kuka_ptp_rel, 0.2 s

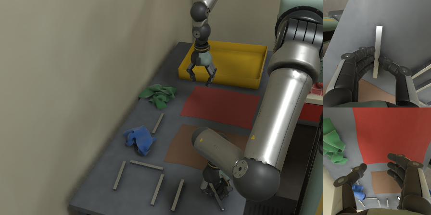R joints 98 37 -124 115 -60 -6 -16, 439 -188 158, 0 1 -100, -100 0 0, 49, tips 0 -34 145, 23 32 146, 0 33 146, -23 33 146. L joints 9 64 -54 121 -64 -45 -19, 257 295 16, 1 0 -100, 81 59 1, 6, tips 0 11 142, 23 -12 145, 0 -12 145, -23 -12 145. Torso joints 871. Base. Camera 96 1051 998, 32 -72 -61, -93 -35 -7

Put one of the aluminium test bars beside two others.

L: PTP_REL {A1 1.45, A2 0.81, A3 0.67, A4 2.70, A5 -4.06, A6 0.72, A7 4.18}
L: GRIP(0.1)
